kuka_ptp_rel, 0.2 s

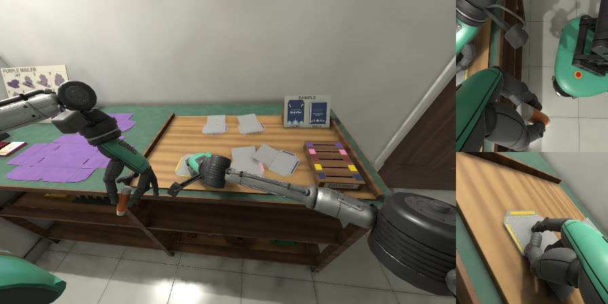R joints 80 -3 -90 79 29 -47 51, 501 267 760, 17 19 -97, 64 72 25, 0, tips 33 78 95, 28 112 121, 5 40 64, -10 38 59, -22 37 55. L joints 62 98 -45 124 115 -92 -14, 306 335 893, -59 20 -79, -48 70 53, 12, tips 15 -31 124, 21 -59 126, 4 -58 125, -15 -116 120, -15 -29 89. Torso joints 158. Base. Head 18 29. Camera 190 28 1204, 69 27 -67, 30 -95 -7

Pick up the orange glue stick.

R: PTP_REL {A1 -1.79, A2 -1.01, A3 -0.35, A4 3.58, A5 -3.85, A6 -3.88, A7 3.32}
L: PTP_REL {A1 -0.02, A2 0.01, A3 -0.03, A4 -0.03, A5 -0.01, A6 0.03, A7 -0.05}
L: GRIP(0.0)
